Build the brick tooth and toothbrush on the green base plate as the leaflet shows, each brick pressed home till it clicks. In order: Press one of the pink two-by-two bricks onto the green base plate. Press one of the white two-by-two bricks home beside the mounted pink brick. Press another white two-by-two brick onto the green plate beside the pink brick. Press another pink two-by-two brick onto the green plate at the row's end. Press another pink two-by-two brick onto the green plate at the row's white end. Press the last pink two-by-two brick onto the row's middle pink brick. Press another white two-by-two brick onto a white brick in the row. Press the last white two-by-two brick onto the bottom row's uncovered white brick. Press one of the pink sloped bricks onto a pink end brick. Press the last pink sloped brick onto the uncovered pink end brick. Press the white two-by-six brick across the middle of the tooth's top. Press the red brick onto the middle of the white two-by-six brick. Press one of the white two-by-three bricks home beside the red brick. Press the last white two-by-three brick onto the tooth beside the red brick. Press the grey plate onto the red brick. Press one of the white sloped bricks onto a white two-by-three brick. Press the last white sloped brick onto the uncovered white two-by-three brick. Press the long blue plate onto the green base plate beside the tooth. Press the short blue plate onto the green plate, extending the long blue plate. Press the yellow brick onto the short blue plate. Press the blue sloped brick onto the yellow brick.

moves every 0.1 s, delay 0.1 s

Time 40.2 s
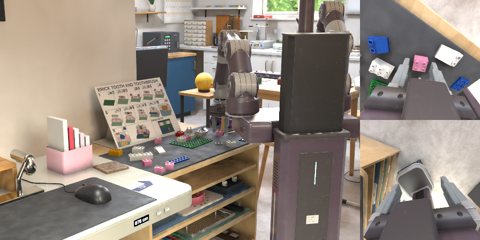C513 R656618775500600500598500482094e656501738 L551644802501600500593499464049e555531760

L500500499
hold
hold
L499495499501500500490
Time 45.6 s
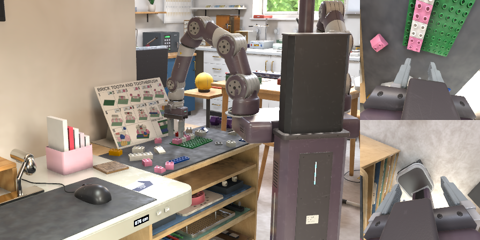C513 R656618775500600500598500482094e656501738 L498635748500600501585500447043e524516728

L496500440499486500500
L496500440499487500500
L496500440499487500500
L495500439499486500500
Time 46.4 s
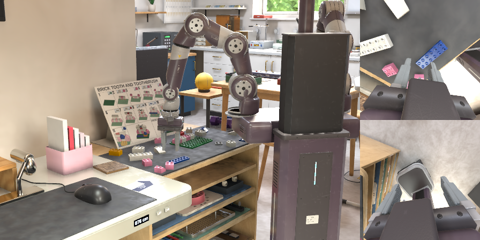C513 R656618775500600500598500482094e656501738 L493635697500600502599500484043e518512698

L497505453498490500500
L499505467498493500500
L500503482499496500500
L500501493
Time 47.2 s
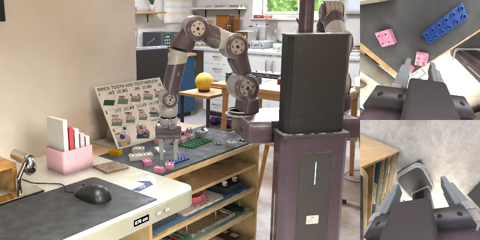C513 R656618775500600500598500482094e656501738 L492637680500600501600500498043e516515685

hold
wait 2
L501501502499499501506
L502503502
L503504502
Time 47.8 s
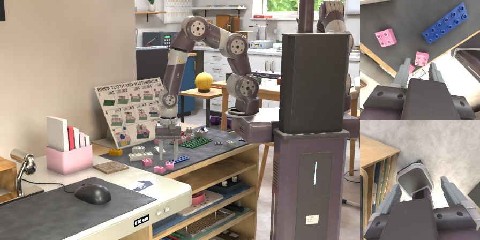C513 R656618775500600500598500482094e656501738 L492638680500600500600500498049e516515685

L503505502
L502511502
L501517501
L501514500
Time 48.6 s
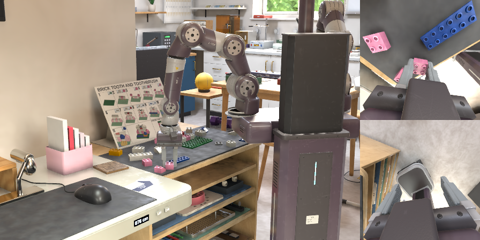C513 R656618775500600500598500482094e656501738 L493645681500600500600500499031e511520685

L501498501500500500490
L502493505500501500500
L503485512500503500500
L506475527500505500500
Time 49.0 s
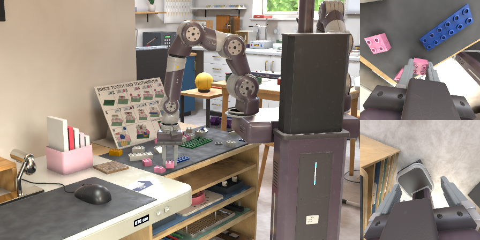C513 R656618775500600500598500482094e656501738 L493642683500600499600500497031e514518687

L510469543500507500500
L513475557500510500500
L515486564501511499500
L516494567502512499500
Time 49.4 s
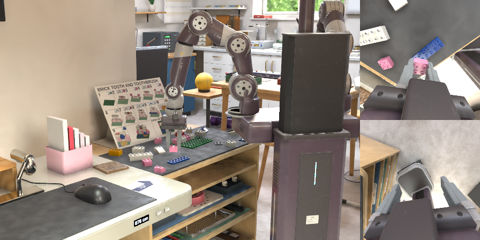C513 R656618775500600500598500482094e656501738 L498632705499600498599500484031e523509702

L516498567503512499500
L516500567502511499500
L517500567502511499500
L518499567502512499500
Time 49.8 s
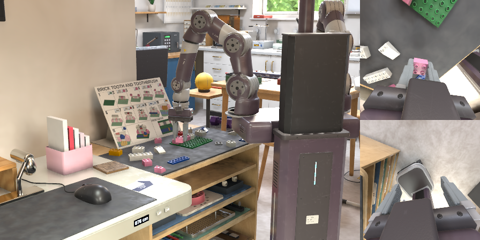C513 R656618775500600500598500482094e656501738 L504632730499600498595500470031e527510715

L518499566502512499500
L518499566502511499500
L518500565502511499500
L518502565502511499500
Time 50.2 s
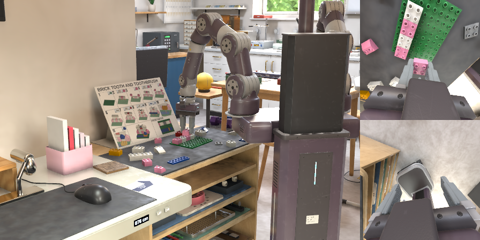C513 R656618775500600500598500482094e656501738 L513632761499600498588500452031e534514734

L517504562502511499500
L515507554502510499500
L512509542502508499500
L507508526
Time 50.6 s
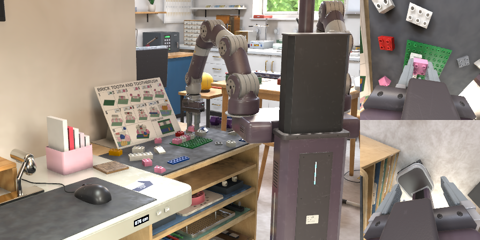C513 R656618775500600500598500482094e656501738 L519634783500600499581499441031e537520745

L503505512501502500500
hold
hold
hold
hold
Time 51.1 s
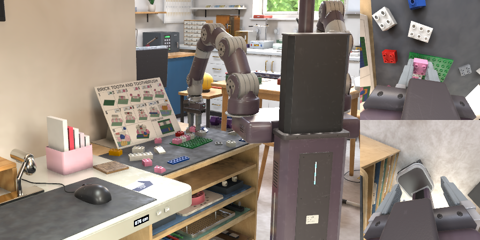C513 R656618775500600500598500482094e656501738 L520636788500600500579500438031e537523749

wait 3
L500503498
L500507498
L500509499
L500509499
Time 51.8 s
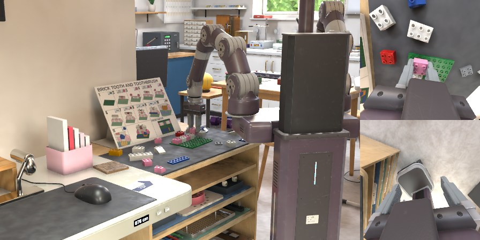C513 R656618775500600500598500482094e656501738 L520638787500600500579500438031e537524750

L500508499
L500506498
L500504498
L500503499
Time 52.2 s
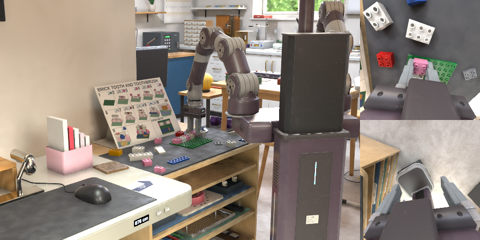C513 R656618775500600500598500482094e656501738 L520642787500600500579500438031e536527751

L500505500
L500507499
L500508499500501500500
L500509499
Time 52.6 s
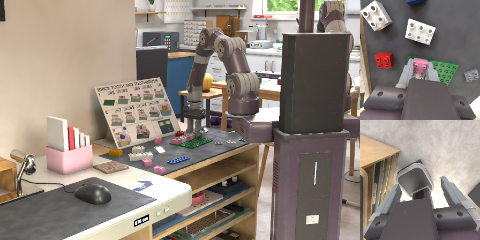C513 R657618775500600500598500482094e656501738 L520643787500600500579500438031e536528752

hold
hold
L500504499
L500500499
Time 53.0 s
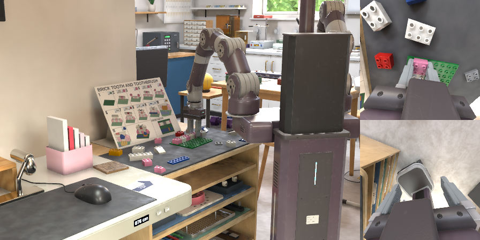C513 R657618775500600500598500482094e656501738 L520643787500600500579500438031e536528752

hold
L500500499500500500500
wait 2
L500499499500500500512
hold
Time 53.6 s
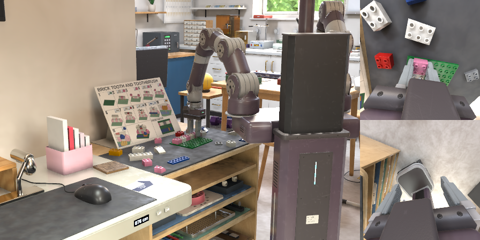C513 R656618775500600500598500482094e656501738 L520643787500600500579500438031e536528752

hold
hold
hold
L500493499
L499485497500499500500
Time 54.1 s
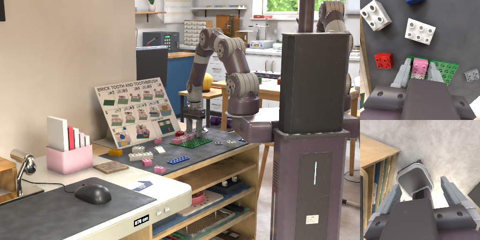C513 R656618775500600500598500482094e656501738 L519643787500600499579500438043e536528752

L494479487500496500500
L489479474500492500500
L481486460500488500500
L475494448500484500500
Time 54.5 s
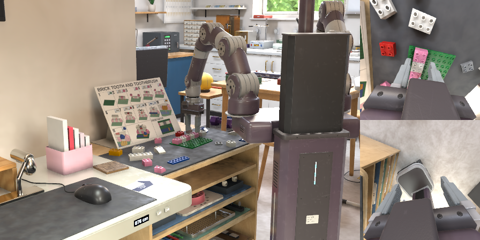C513 R656618775500600500598500482094e656501738 L516635779500600500583500445043e534520743

L472499442499482500500
L471500440499482500506
L471500439499482500500
L470499439499481500500
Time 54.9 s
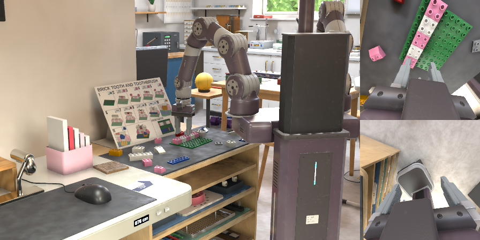C513 R656618775500600500598500482094e656501738 L505635758500600500594500465043e528516733

L471499439499481500500
L471500439499481501500
L471500439499481501500
L471500439499481501500
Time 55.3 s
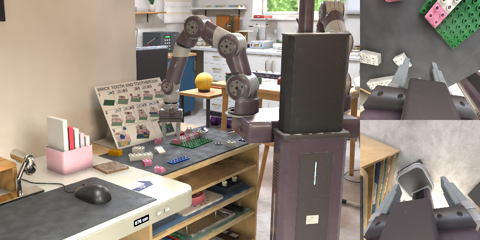C513 R656618775500600500598500482094e656501738 L490635730501600501600499496049e517515714

L471500439498481501500
L471501439498482501500
L472503441499483500500
L475505446499484500500
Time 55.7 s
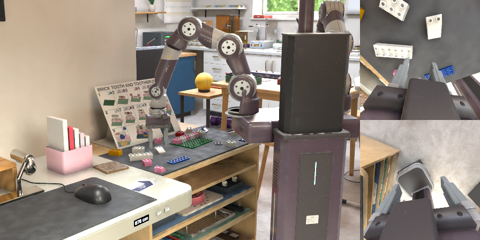C513 R656618775500600500598500482094e656501738 L478635704501600501597499523049e510517698

L481505460498487501500
L488504475498492501500
L495501488499496501500
hold
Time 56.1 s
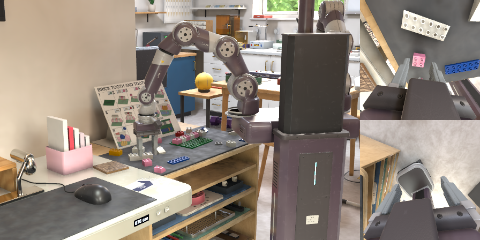C513 R656617775500600500598500482094e656501738 L470637690501600501593499538049e507520692

hold
hold
hold
hold
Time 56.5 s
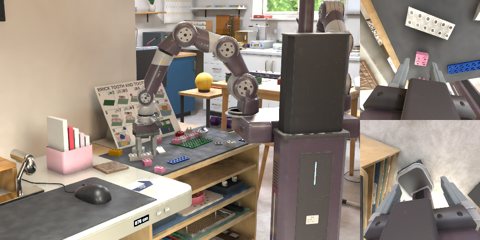C513 R656618775500600500598500482094e656501738 L470637689500600500592500539049e507521692

hold
hold
L501499501
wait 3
L502505501
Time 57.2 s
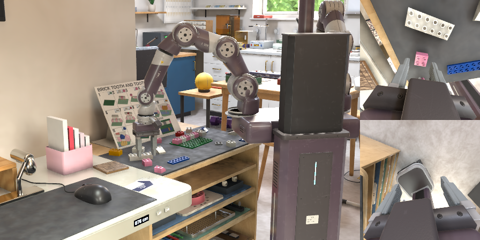C513 R656618775500600500598500482094e656501738 L470637690500600500592500539049e507520692

L503511502
L502517501499499500500
L501519500
L500513500500500500500
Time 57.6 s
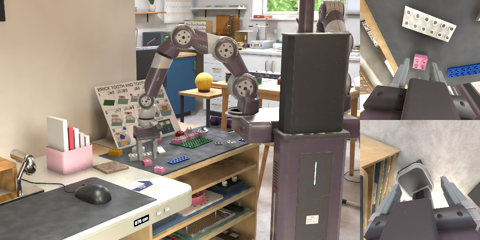C513 R656618775500600500598500482094e656501738 L471642690500600500592500539049e505524692

L501505500500500500472
L501501500
hold
hold
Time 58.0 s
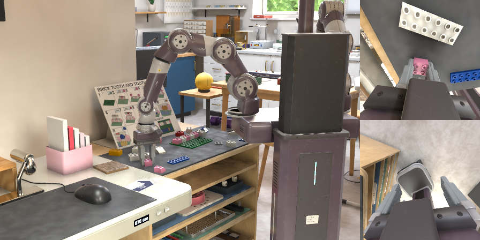C513 R656618775500600500598500482094e656501738 L471646690500600499592500540031e503527692

L501498501500501500490
L503492505500502500500
L506485511500504500500
R501500500 L513476527501510500500
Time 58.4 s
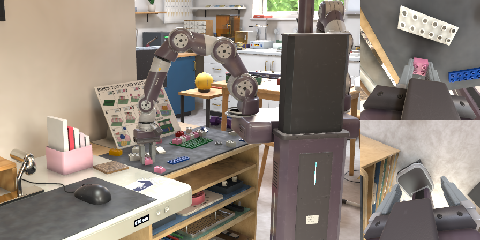C513 R656618775500600500598500482094e656501738 L471644692500600499593500538031e503525693

L520470543501515500500
L526477554500519500500
L529488561500522499500
L529496564501524499500
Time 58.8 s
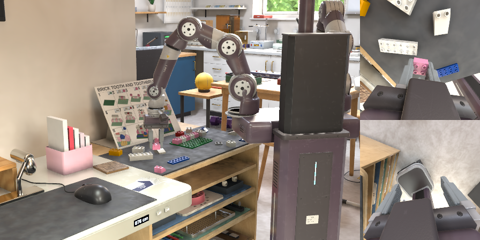C513 R656618775500600500598500482094e656501738 L482634714499600498599501510031e514515707

L529499564502524499500
L530499564502523499500
L530499564501523499500
L530500564501523499500
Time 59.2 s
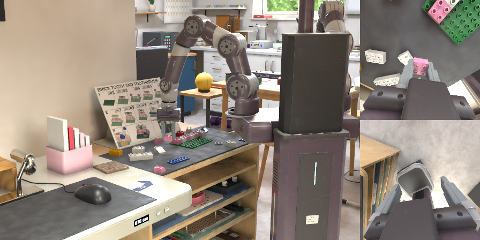C513 R656618775500600500598500482094e656501738 L492633738499600499598501480031e520514719

L530502563502523499500
L528503561502522499500
L526505556501520499500
L520505542501516499500
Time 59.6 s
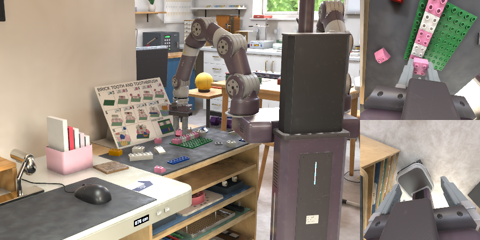C513 R656618775500600500598500482094e656501738 L505634764499600499586500449031e528517735

L513503526502510499500
L506501512
L502500503501501500500
hold
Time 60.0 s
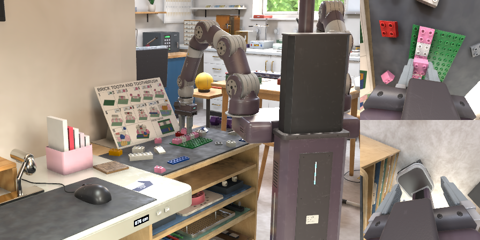C513 R656618775500600500598500482094e656501738 L509636774500600500579500439031e531521742

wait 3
L500499499
hold
L500499499
hold
hold
L500502499500501500500
L500504499499501500500
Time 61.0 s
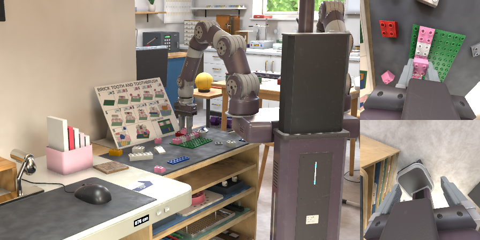C513 R656618775500600500598500482094e656501738 L509636774500600500579500439031e531521742

L501504499
L501503499
L501502499
L500502499
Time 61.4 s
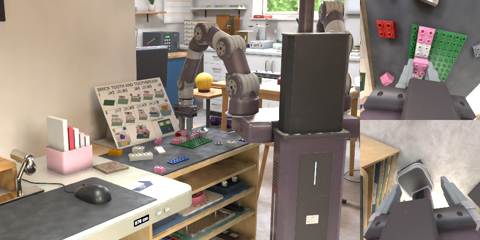C513 R656618775500600500598500482094e656501738 L509638774500600499578499438031e530522743

L500504500
L500507499
L500509499
L500509499
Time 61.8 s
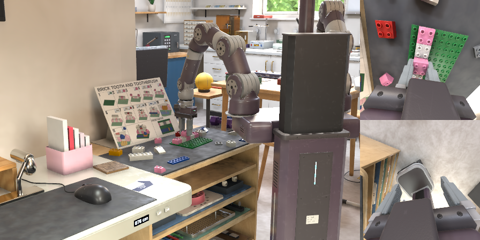C513 R656618775500600500598500482094e656501738 L509639774500600499578499438031e530523743

hold
hold
L500504499
L500501499
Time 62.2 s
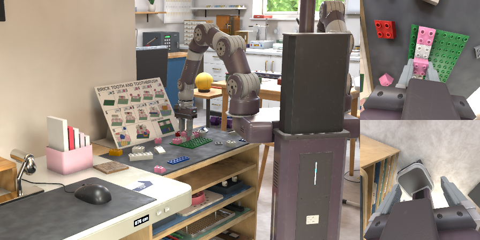C513 R657618775500600500598500482094e656501738 L509639774500600499578500438031e530523744

L500500499
hold
hold
L500500499500500500512
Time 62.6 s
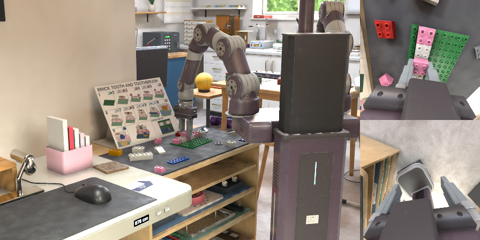C513 R656618775500600500598500482094e656501738 L509639774500600499578499438031e530523743

hold
L500499500
hold
L501495500
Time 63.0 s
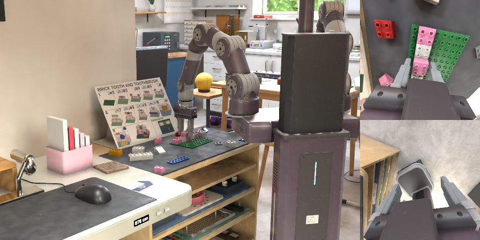C513 R656618775500600500598500482094e656501738 L509640774500600499578499438043e530523744

L501489499
L505479497500501500500
L514470494500504500500
L529471489500507500500
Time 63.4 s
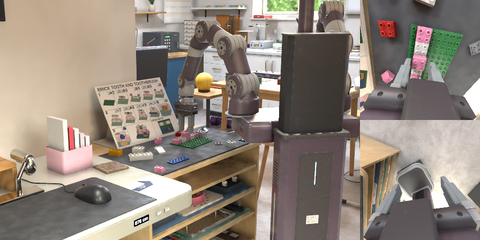C513 R656618775500600500598500482094e656501738 L511633773500600499578500437043e532520741

L546480482500512500500
L559493477500515500505
L566505475500516499500
L567515474500517498500
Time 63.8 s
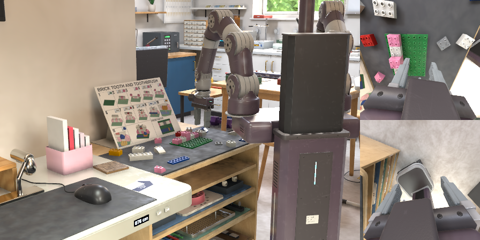C513 R656618775500600500598500482094e656501738 L531627765498600500565501424048e544510734

L564522474500517498500
L553522478500513499500e526509512
L537516485500509499500e519508511
L521509491500506498500e511506507
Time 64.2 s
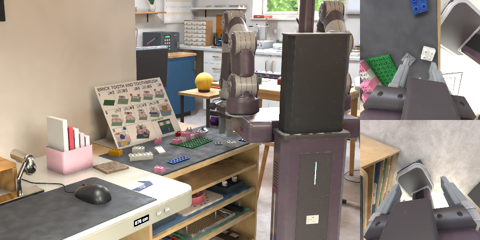C513 R656618775500600500598500482094e656501738 L555635756499600500547501412048e557511736

L509504495
hold
hold
hold
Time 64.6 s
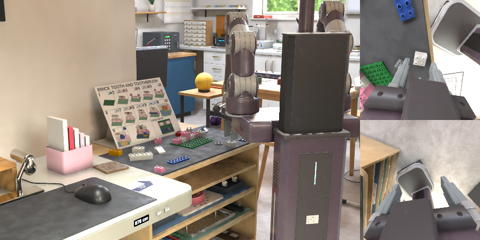C513 R656618775500600500598500482094e656501738 L559637754500600500544500410048e560512737

L502505500500499500500
L503511500
L502517500
L500519500
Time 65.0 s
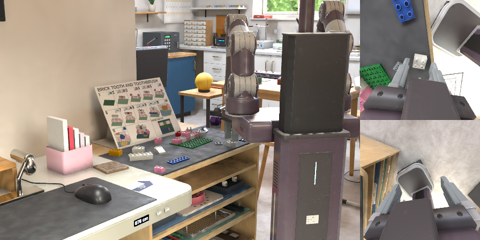C513 R656618775500600500598500482094e656501738 L560642755500600500545500411048e560516741

L500513500500500500500
Re500500501 L500506499500500500472e500506499
hold
hold
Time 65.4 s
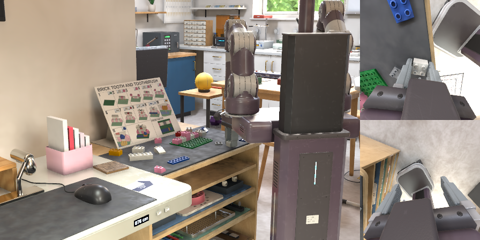C513 R656618775500600500598500482094e656501739 L559646754500600499545499411031e560520743

hold
L500498500500499500490
L497492501500493500490
L492484503501485500500
